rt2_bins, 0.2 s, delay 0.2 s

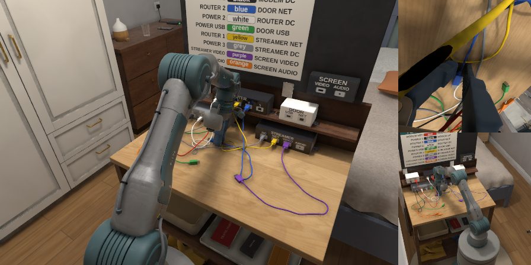R 634 40 12, -26 7 -96, -97 0 26, 16. Base. Camera -169 -275 645, 74 37 -56, 41 -91 -5

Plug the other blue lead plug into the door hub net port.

0 128 128 128 127 128 128 233 128 128 128
